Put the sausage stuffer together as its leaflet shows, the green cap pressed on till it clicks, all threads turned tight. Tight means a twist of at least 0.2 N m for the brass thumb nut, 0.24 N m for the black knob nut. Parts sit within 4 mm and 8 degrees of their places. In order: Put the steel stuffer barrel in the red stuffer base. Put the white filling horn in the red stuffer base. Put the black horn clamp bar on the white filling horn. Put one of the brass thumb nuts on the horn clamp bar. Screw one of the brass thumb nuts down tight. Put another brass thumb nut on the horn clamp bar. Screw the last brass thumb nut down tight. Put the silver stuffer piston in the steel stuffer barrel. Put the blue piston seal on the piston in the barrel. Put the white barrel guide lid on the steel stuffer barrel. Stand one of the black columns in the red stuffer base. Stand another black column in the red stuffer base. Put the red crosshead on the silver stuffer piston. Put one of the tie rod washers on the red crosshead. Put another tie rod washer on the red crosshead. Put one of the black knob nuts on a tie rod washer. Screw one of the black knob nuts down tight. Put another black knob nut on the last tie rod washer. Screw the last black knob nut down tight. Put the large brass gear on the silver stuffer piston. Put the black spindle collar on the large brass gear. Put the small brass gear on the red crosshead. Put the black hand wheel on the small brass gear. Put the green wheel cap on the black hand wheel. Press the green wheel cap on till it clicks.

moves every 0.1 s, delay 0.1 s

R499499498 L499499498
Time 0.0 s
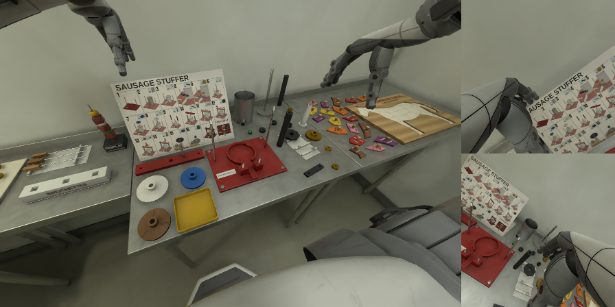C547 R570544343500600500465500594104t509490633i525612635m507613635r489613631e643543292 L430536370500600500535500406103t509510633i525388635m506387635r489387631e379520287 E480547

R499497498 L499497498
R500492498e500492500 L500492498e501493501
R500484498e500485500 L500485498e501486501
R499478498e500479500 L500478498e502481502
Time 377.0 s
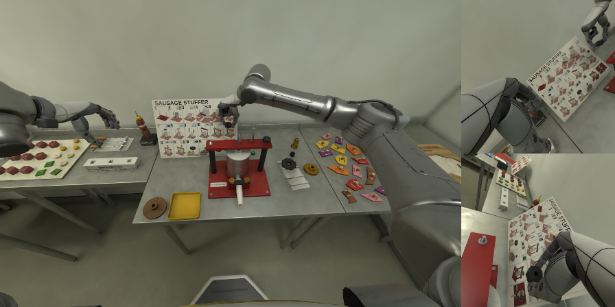C546 R495600391501600500414501552015t515529634i516572635m507548567r489546560e591559333 L400581351504598517479517404060t512487634i525411635m507411636r489410632e349524241 E497546

R472485456500502501500t500513497
R475488460500502500500t500513497
R478492466t500513497
R487502479499500500500t500513497e490502503
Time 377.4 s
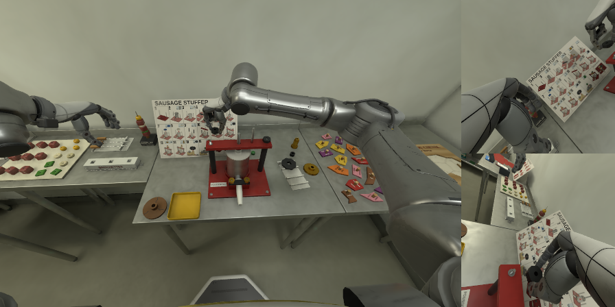C546 R483595374500600501416500554015t515529634i516572635m507548567r489546560e587559335 L399581352504598517479517404060t512487634i525411635m507411636r489410632e349525241 E497546

R496511491t500513497e495505501
R501510498t499513497e499504500
R502504499t499513497
Rt499513497
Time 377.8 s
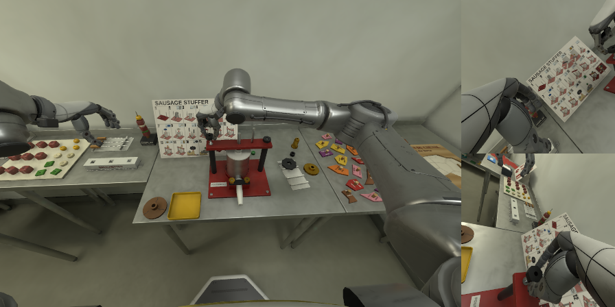C546 R480598370501600500416501554015t515529634i516572635m507548567r489546560e587560334 L400580352504598517479517404060t512487634i525411635m507411636r489410632e349525241 E497546

Rt499513497
Rt499513497
Rt499513497
R502498499t499513497
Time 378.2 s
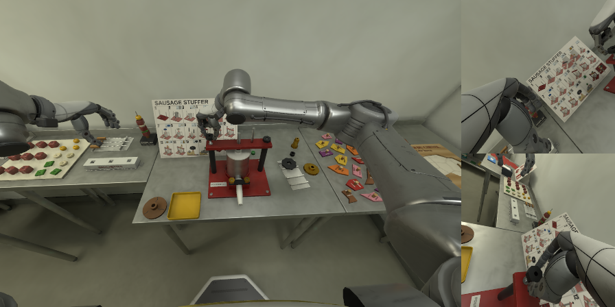C546 R480598370501600500416501554015t515529634i516572635m507548567r489546560e587560334 L400580352504598517479517404060t512487634i525411635m507411636r489410632e349524241 E497546

Rt499513497
Rt499513497
R502499499t499513497
Rt499513497
Rt499513497
Rt499513497
R501500498t499513497
R501502498t499513497
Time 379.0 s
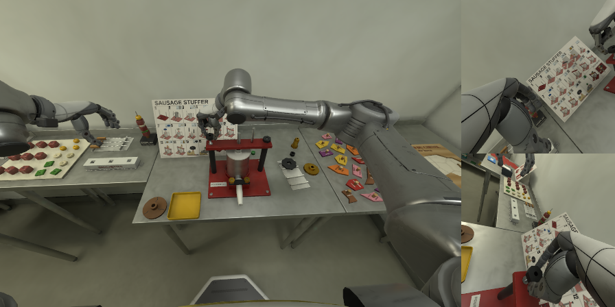C546 R481597370500600500416501554015t515529634i516572635m507548567r489546560e587560334 L400580352504598517479517404060t512487634i525411635m507411636r489410632e349524241 E497546

R501503498t499513497
R502503499t499513497
R502503499t499513497
R501504499t499513497
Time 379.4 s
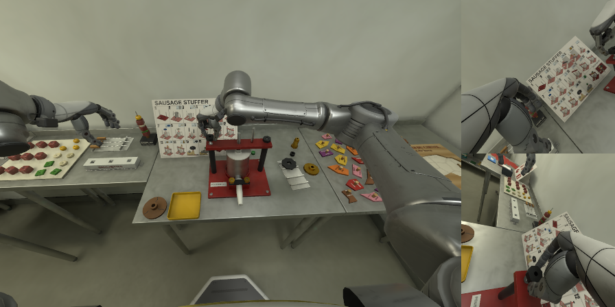C546 R481599370500600500416501554015t515529634i516572635m507548567r489546560e588561334 L400580352504598517479517404060t512487634i525411635m507411636r489410632e349524241 E497546

R501504498t499513497
R501503498t499513497
Rt499513497
Rt499512497
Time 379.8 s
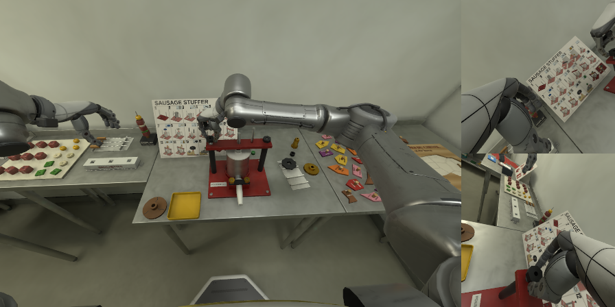C546 R481601370500600500416501554015t515529634i516573635m507548567r489546560e587562334 L400580352504598517479517404060t512487634i525411635m507411636r489410632e349524241 E497546

Rt499512497
Rt499513497
R502500499t498513497
R502501499t498512496
R502503499t498512496
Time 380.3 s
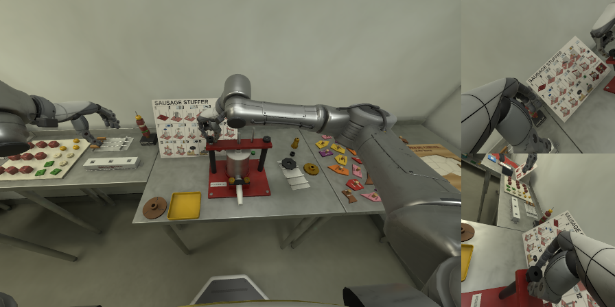C546 R481601370500600500416500554015t515529634i516573635m507548567r489546560e588562334 L400580352504598517479517404060t512487634i525411635m507411636r489410632e349524241 E497546

R501504499t498512497i502486496
Rt498512497
Rt498512497i503486496
R502500498t498512497
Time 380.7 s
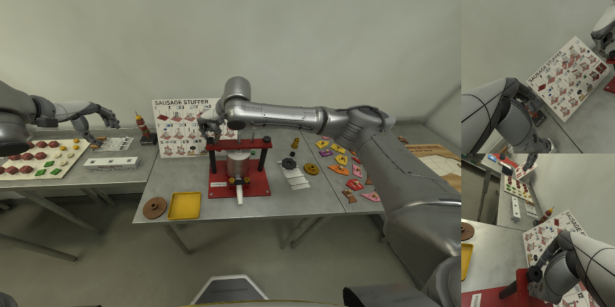C546 R481602370500600500416500554015t515529634i517572635m507548567r489546560e588563334 L400580352504598517479517404060t512487634i525411635m507411636r489410632e349524241 E497546

Rt498512497
Rt498512497
R501499499t498512497
Rt498512497
Rt498512497
Rt498512497
Rt499507498i501492498
R502500498t500501500i500499500
Rt500499500i500501500
hold
Rt500499500i501500500
Rt500499500
Rt500499500i500500499
R501498498t500499500
R498498494
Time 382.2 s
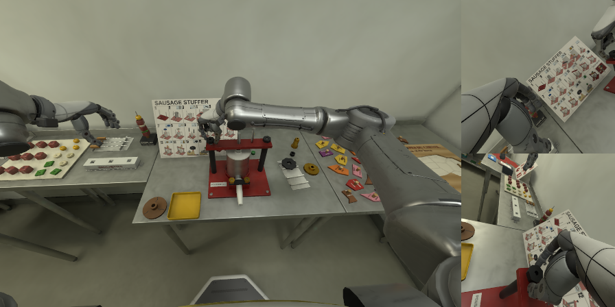C546 R481603370501600500416501554019t515527634i517575635m507548567r489546560e588563334 L400580352504598517479517404060t512487634i525411635m507411636r489410632e349524241 E497546

R492498485501501501500
R493499480t500499500i500500501m500500501r500500501
R503499482500500500500m500499504r500499503
R513499490t500498501i500501501m500499506r500499506
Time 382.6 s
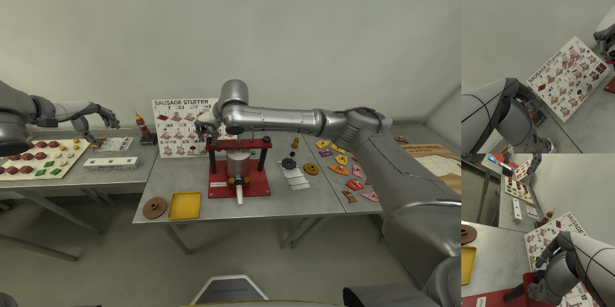C546 R478602364500600501416500555019t515526634i517576635m507548568r489546560e588564334 L400580352504598517479517404060t512487634i525411635m507411636r489410632e349524241 E497546

R515499502i499501500m500500506r500499506
R514500512t500499500i499501500m500500507r500499506
R513500516m500500506r500498505
R515500520
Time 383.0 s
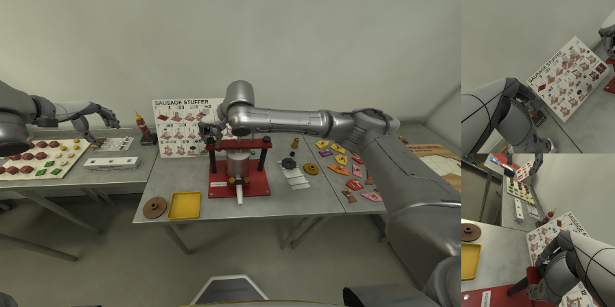C546 R483602366500600500415500553024t514525634i518583636m507547577r489545568e592564333 L400580352504598517479518404060t512487634i525411635m507411636r489410632e349525242 E497546

R516501520i498490499
R509500518i499487498
R489499517i500489498
R475498513i500499500
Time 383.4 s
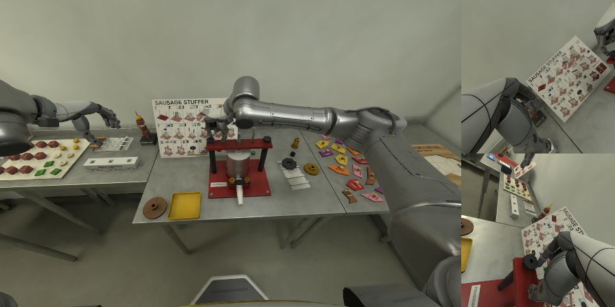C546 R486602373500600500416500554020t514525634i516575635m507547579r489543570e589563333 L400580352504598517479517404060t512487634i525411635m507411636r489410632e349524241 E497546

R476499500i500502501m499500501
R485499489i500503501r500500501
R491499483
R491499480
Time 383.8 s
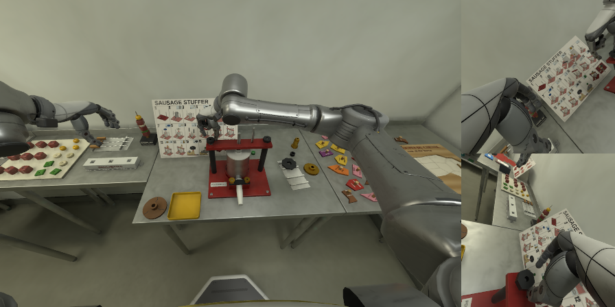C546 R478602374501600500416501554029t513517634i516577636m506547580r489543571e584563334 L400581351504599517479517404060t512487634i525411635m507411636r489410632e349524241 E497546

R488499479t502511500
R493499480t502513499
R511500480t502514499
R526500484t501507499e528499492
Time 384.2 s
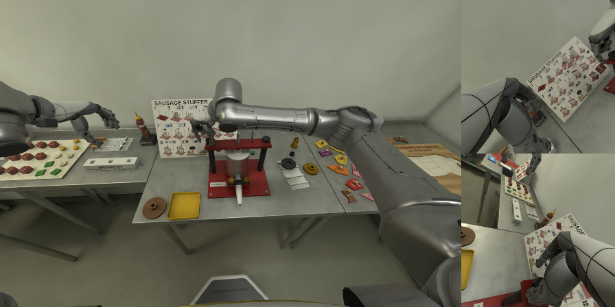C546 R475602366500600500416500554021t514525634i516577636m506547580r489543571e585565335 L399580352504598517479517404060t512487634i525411635m507411636r489410632e349524241 E497546

R526499497t500499500
R518499509t499496501
R512500516
R513500519t500497500
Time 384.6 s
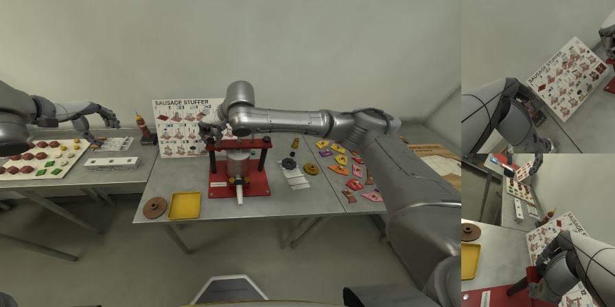C546 R483602366500600500416499554024t515526634i518585636m506547580r489543571e591563333 L400580352504598517479518404060t512487634i525411635m507411636r489410632e349525242 E497546

R516501519i499489499
R510500517i500487498
R490499517i500488498
R474498513i500499500
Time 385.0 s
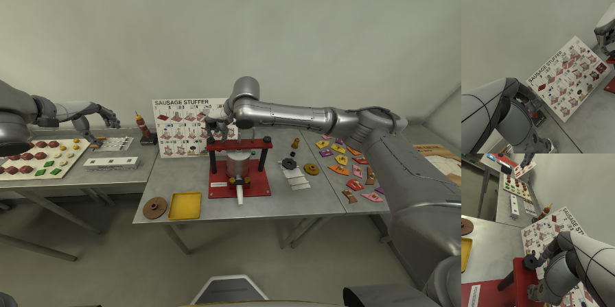C546 R484603374500600500416500554020t514524634i516574635m506547580r489543571e589562333 L400580352503598517479517404060t512487634i525411635m507411636r489410632e348524241 E497546

R476499501i500503501
R485499489
R491499483
R491499480t501507500
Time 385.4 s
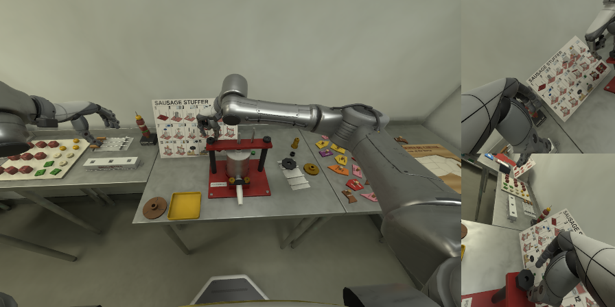C546 R478602374501600500416501554030t513516635i517577636m506547580r489543571e584563335 L400581351504599517479517404060t512487634i525411635m507411636r489410632e349524241 E497546

R488499480t502511500
R493499480t502513499
R512500479t503514499
R526500484t501507499
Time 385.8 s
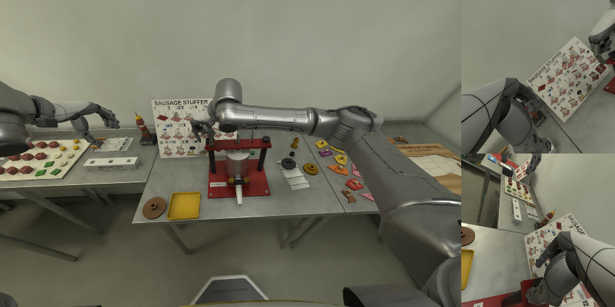C546 R475602366500600500416500554021t514525634i517577636m506547580r489543571e585564335 L399580352504598517479517404060t512487634i525411635m507411636r489410632e349524241 E497546

R525499498t500499500
R518499510t499496500
R513499515t499496500
R513500518
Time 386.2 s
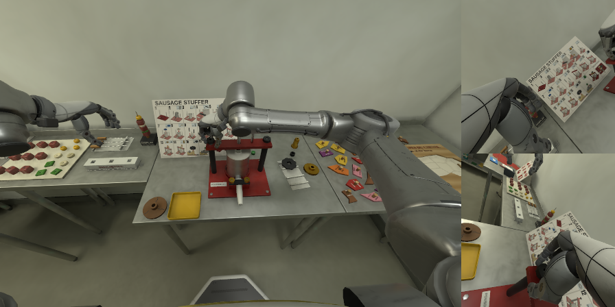C546 R483602366500600500416499554024t515526634i518585636m506547580r489543571e591564333 L400580352504598517479518404060t512487634i525411635m507411636r489410632e349525242 E497546

R515501518i499488498
R509500517i499486498
R490498518i500487498e482495507
R475498514i500498500
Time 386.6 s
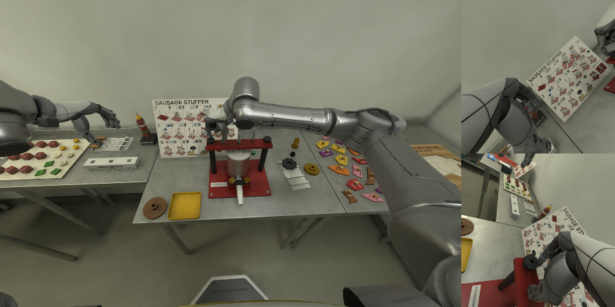C546 R486603373500600500416500554021t514524634i516575635m506547580r489543571e589563333 L400580352504598517479517404060t512487634i525411635m507411636r489410632e349524241 E497546

R476499500i500502501
R485499489i500504501
R491499483
R490499480t501506500
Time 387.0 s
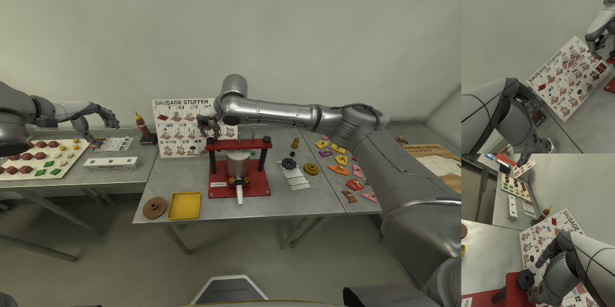C546 R478603374501600500416501554029t513517634i517577635m506547580r489543571e584562334 L400581351504599517479517404060t512487634i525411635m507411636r489410632e349524240 E497546

R488499479t502511500
R494499480t502513499
R512500480t502514499
R526500484t501507499
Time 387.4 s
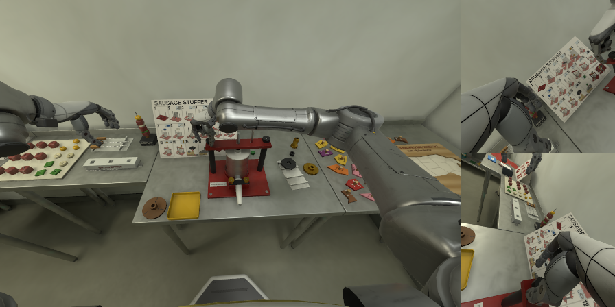C546 R475602366500600500416500554021t514525634i517577636m506547580r489543571e585564335 L399580352504598517479517404060t512487634i525411635m507411636r489410632e349524241 E497546

R525499497t500499500
R517499509t499496500
R512500515
R513500519i499494499
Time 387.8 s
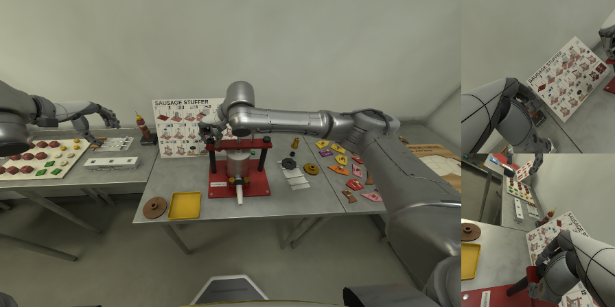C546 R483602366500600500416499554024t515526634i518585636m506547580r489543571e591564333 L400580352504598517479518404060t512487634i525411635m507411636r489410632e349525242 E497546

R516500519t500499500i499489499
R509500517i499487498
R490499517i499488498
R475498513i499498500
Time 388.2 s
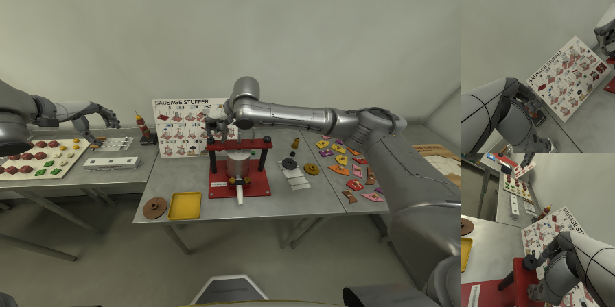C546 R486603373500600500416500554020t514525634i517575635m506547580r489543571e589563333 L400580352504598517479517404060t512487634i525411635m507411636r489410632e349524241 E497546

R476499500i500502501
R485499489i500503501e490499503
R491499484
R490499480
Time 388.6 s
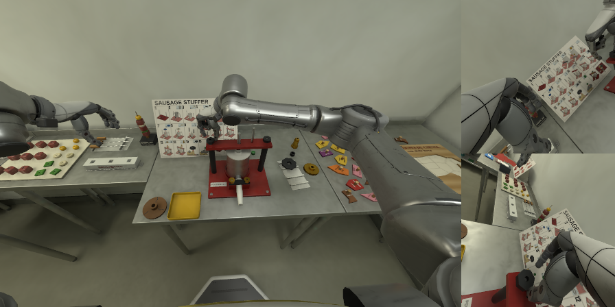C546 R478603374501600500416501554029t513517635i516577636m506547580r489543571e584562335 L399581351504599517479517404060t512487634i525411635m507411636r489410632e349524240 E497546

R488499479t502510500
R494500480t502513499
R512500480t503514499
R526500484t501507499
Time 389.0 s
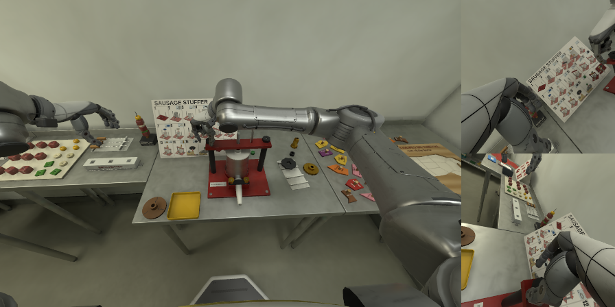C546 R477603365500600500416500554019t515527634i516577636m506547580r489543571e586564335 L399581352504598517479517404060t512487634i525411635m507411636r489410632e350524241 E497546

R525499497t500499500
R518499509t499496501
R512499515t499496500
R513500519
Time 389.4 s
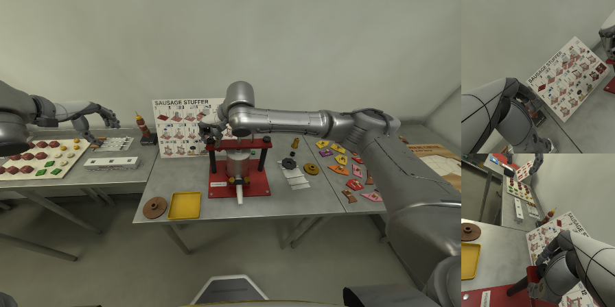C546 R483602366500600500416499554024t514526634i518585636m506547580r489543571e591564333 L400580352504598517479518404060t512487634i525411635m507411636r489410632e349525242 E497546

R516500519t500499500i499489499
R510500517i499487498
R490499517i500488498
R476499516i500498500
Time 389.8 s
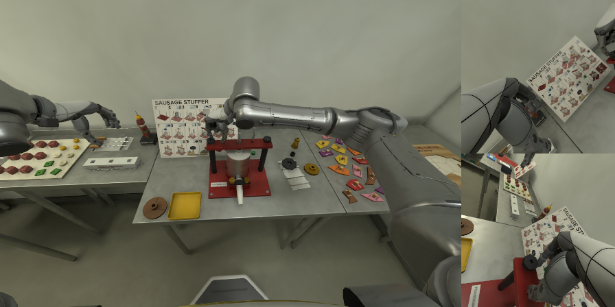C546 R486603373500600500416500554021t514524634i516575635m506547580r489543571e589563333 L400580352504598517479517404060t512487634i525411635m507411636r489410632e349524241 E497546

R481499509i500502501
Ri500503501
hold
hold
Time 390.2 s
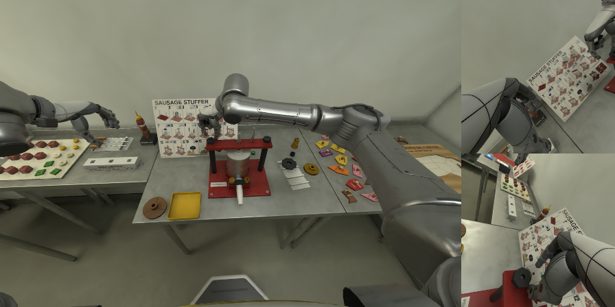C546 R480603377501600500416501554021t514524634i516577636m506547580r489543571e586562334 L400581352504598517480517404060t512487634i525411635m507411636r489410632e350524241 E497546

hold
R496499493
R491499486
R490499483
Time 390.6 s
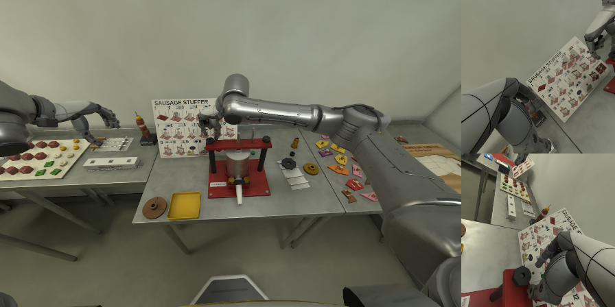C546 R479603376500600500416500554022t514524634i517577636m506547580r489543571e584563335 L399580352504598517479517404060t512487634i525411635m507411636r489410632e349524241 E497546

R489499481
R488499480t502509499
R490499480t502513499e495501501
R506499480t503514498e511500497
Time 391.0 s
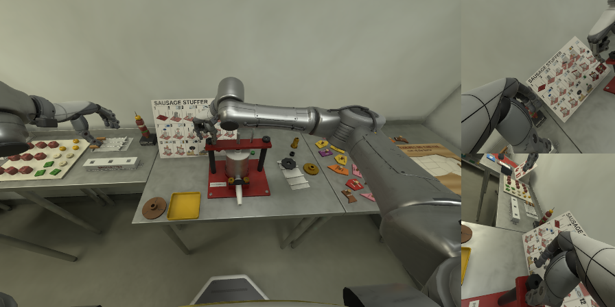C546 R475603369500600500416500554029t513517635i517577636m506547580r489543571e582564335 L399580351504598517479517404060t512487634i525411635m507411636r489410632e349524241 E497546

R524500482t502511499
R527500493t500501500
R520499506t499496501
R513499514
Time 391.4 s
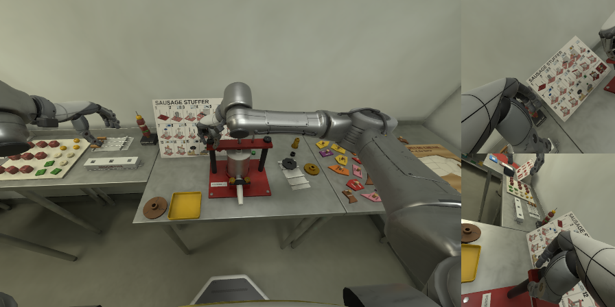C546 R482603364500600500416499554019t515528634i517579636m506547580r489543571e591564333 L400580352504598517479517404060t512487634i525411635m507411636r489410632e349525241 E497546

R513500518
R515500519i499490498
R513500518i499487498
R496499518i500487498
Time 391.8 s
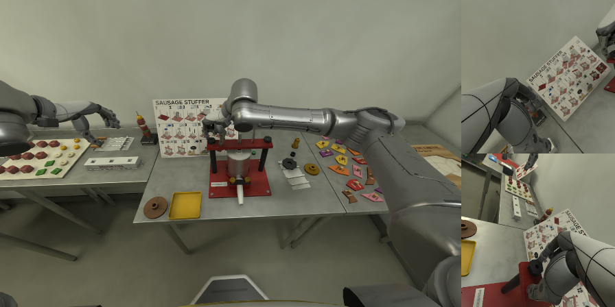C546 R487603371500600500416500554024t514525634i516582636m506547580r489543571e594563332 L400581352504598517479517404060t512487634i525411635m507411636r489410632e350525241 E497546

R478498516i499495500
R475499504i500501501
R482499492i500503501
R490499485i500502500
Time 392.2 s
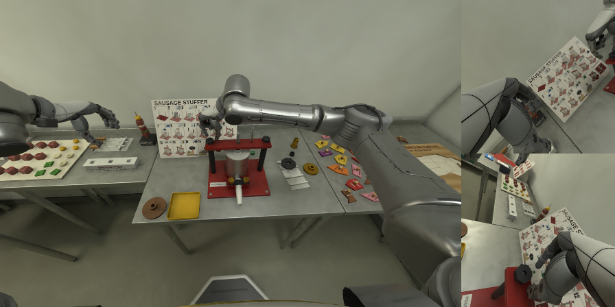C546 R479603375501600500416501554022t514523635i516576636m506547580r489543571e585562335 L399580352504598517479517404060t512487634i525411635m507411636r489410632e349524241 E497546

R491499481
R489499479t502509499
R489499480t502512499
R505499480t502513498
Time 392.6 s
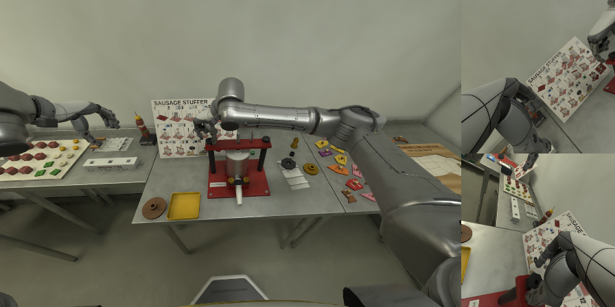C546 R475603369500600500416500554029t513517635i517577635m506547580r489543571e581564335 L399580351504598517479517404060t512487634i525411635m507411636r489410632e348524241 E497546

R523500481t502511498e525499493
R527499493t500501500
R520499507t499496501
R513499514
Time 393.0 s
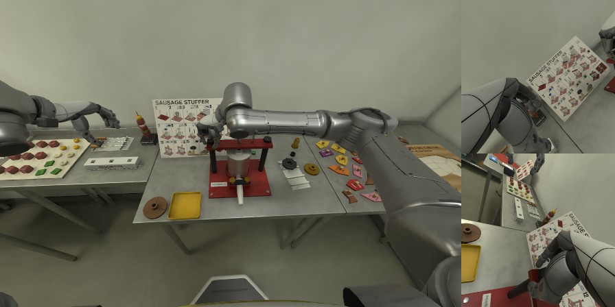C546 R482603364500600500416499554019t515528633i517579636m506547580r489543571e591563333 L400580352504598517479517404060t512487634i525411635m507411636r489410632e349525241 E497546

R513500518
R515500519i499490499
R513500517i499487499
R496499517i500487498
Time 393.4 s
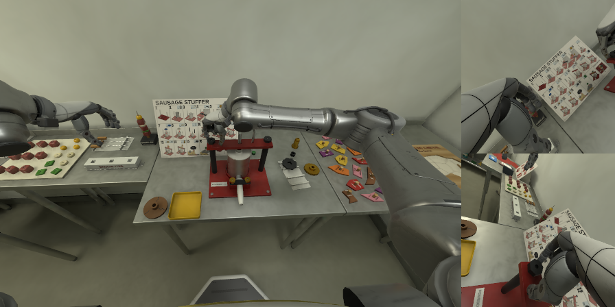C546 R487603371500600500416500554024t514524634i516582636m506547580r489543571e594562332 L400581352504598517479517404060t512487634i525411635m507411636r489410632e350525241 E497546

R478498516i499495499
R474499505i500501500
R482499492i500503501
R490499485
